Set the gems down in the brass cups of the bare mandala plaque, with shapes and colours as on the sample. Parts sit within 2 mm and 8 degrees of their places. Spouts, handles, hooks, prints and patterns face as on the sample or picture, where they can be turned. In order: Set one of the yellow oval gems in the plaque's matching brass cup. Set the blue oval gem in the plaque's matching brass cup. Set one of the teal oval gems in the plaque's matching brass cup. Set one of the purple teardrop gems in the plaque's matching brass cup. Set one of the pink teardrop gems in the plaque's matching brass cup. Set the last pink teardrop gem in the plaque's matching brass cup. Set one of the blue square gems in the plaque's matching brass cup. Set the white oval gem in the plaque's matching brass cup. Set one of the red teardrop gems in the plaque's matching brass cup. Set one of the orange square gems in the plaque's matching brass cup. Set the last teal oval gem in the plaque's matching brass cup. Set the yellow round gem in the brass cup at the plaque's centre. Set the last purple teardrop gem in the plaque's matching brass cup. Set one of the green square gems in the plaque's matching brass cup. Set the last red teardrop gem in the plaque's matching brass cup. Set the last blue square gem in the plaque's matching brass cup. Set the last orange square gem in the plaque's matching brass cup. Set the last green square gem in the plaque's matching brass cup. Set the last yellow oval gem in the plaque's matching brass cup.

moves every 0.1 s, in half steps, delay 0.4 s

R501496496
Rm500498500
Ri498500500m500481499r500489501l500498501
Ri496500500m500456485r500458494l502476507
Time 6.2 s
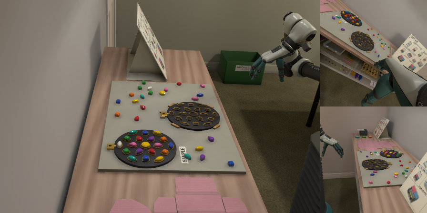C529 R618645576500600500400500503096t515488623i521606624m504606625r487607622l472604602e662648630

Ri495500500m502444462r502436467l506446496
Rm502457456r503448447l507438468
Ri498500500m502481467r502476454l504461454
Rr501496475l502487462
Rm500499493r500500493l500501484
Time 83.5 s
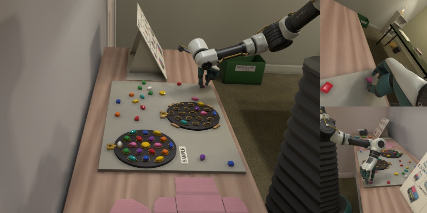C529 R562673613501600500566499575015t515526624i515568626m506543574r490541566l478539560e623604586

Rt500504500i501491499
Rt500504500
Rt500502499i501494498
R499498496t500503499i501493498m500500497r500500498l501500498
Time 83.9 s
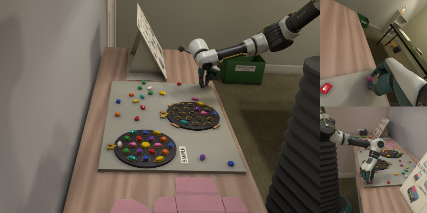C529 R562673613500600500566500575007t515531624i515562626m506543574r490541566l478539560e623604586

R499490496t500506498i501492497r500500497
R497480492i501493498m500500497l501500497
R493464479500494500500t500506499m500500497r500500497
R484456455500486500500
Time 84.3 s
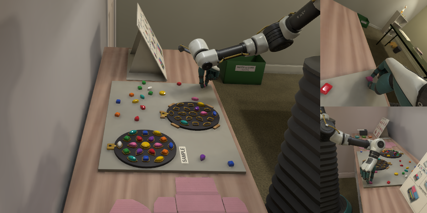C529 R562673613500600500566500575005t515532624i515560626m506543574r490541566l478539560e623604586

R469462419500474500500i501494499m500500497r500501498l500501498
R457480387500464500500
R449492370500458500500
R445496366500458500500
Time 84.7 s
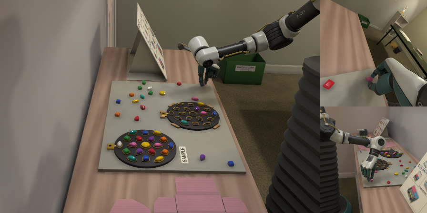C529 R561669611500600500564500577005t515531625i516559626m506544570r490541562l479539557e624603587

R445498366500458500500
R445498366500456500500
R447498366502456500500
R449498370502458500500
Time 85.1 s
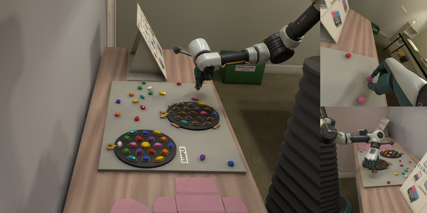C529 R552665589500600500543501590005t515531625i516559626m506544568r490541561l479540555e622612575

R457500387500464500500
R464504410500470502500
R476510440500480502500
R488512466500488502500
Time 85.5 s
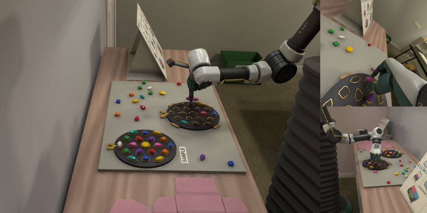C529 R541665563500600500515500599005t515531625i516559626m506544568r490541561l479540555e618621549

R498510486
R501506494
hold
Rt501507498
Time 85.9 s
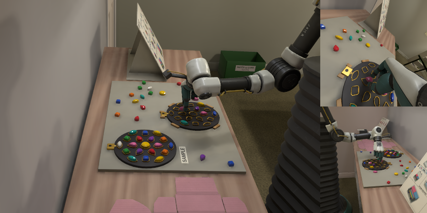C529 R534667547500600500497500600005t515531625i516559626m506544568r490541561l479540555e615622533

hold
hold
hold
hold
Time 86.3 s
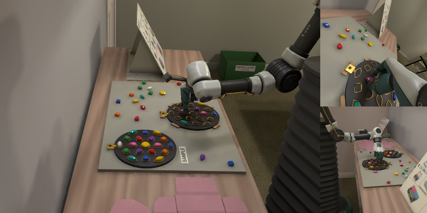C529 R534669546500600500495500600005t515531625i516559626m506544568r490541561l479540555e615622531

R502496500
hold
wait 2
R504500501500508500500
R506502503500514500500
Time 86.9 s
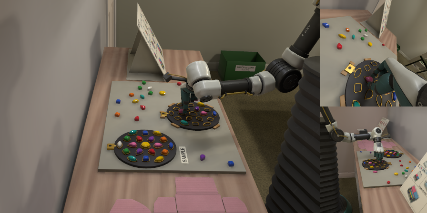C529 R534668546500600500495500600005t516532625i516559626m506544568r490541561l479540555e615622532

R504506503500512500500
R502508500
R502506498
R502502498
hold
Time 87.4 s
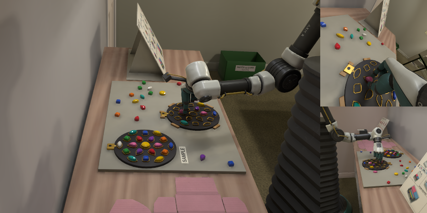C529 R534669546500600500500500600005t516532625i516559626m506544568r490541561l479540555e615622532

hold
Rt500505499i500496499
Rt500502500i500499500
Rt500499500i500501500
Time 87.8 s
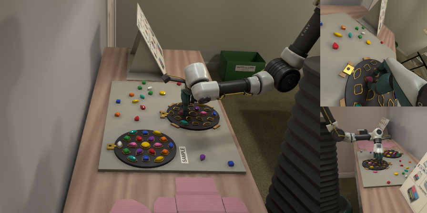C529 R534670547500600500502500600005t516532625i516559626m506544568r490541561l479540555e614621531

Rt500497500i500503500
Rt500495500i500505500
Rt499493500i499510499m500500502r500500502l500500502
Rt499497500i499507499m500499503
Rt499500499i499503499m500500505
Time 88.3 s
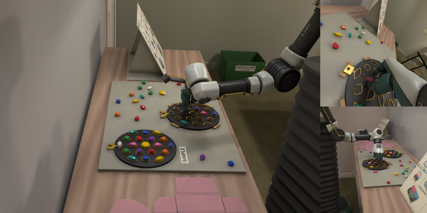C529 R534671547500600500502500600006t516531625i516560627m506544568r490541561l479540555e614621531

Rm500499503r500500502l500500502
R500490498t500502500i500499500m500500502
R500480498m500501502r500500502
R500462498l500500501
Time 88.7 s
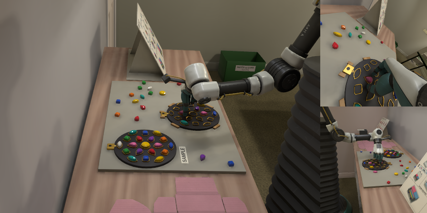C529 R535671547500600500502500600016t515524625i515567626m506543570r490541562l479540556e614622532

R502452500r500499501
R502464500r500499501
Rl501499501
R502496498
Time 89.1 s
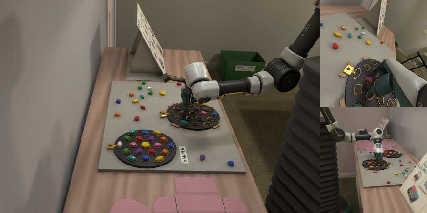C529 R534669547500600500502500600013t515527624i515567625m506543573r490541564l478540558e614621532

hold
hold
B499499502
B497494508
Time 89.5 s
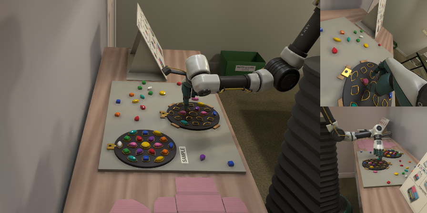C529 R534663547500600500502500600013t515527625i515567625m506544574r490540566l479539560e614621532

B493488518
B489481527
B486475535
B484470542
B482467547
B481464551
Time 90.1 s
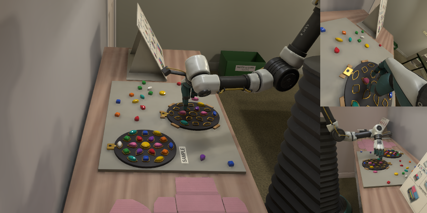C529 R533663546500600500500500600013t515527625i515567625m506544574r490540566l479539560e613621534

B480462554
B480462554
B480463553
B481465550
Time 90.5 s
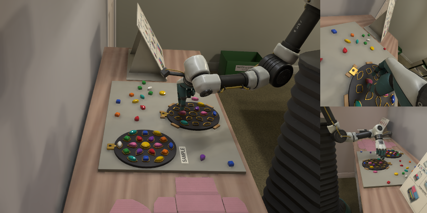C529 R530663545500600500488500599013t515527625i515567625m506544574r490540566l479539560e610621542

R503496496 B483467546
B485471542
B487476534
B489482526
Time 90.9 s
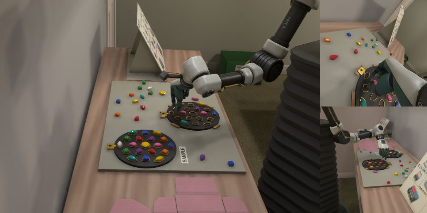C529 R524663541500600500471500596013t515527625i515567625m506544574r490540566l479539560e604621551

B493488517
B497495508
hold
hold
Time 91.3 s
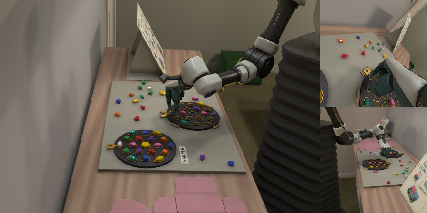C529 R521663537500600500459500591013t515527625i515567625m506544574r490540566l479539560e599621557

hold
hold
hold
hold
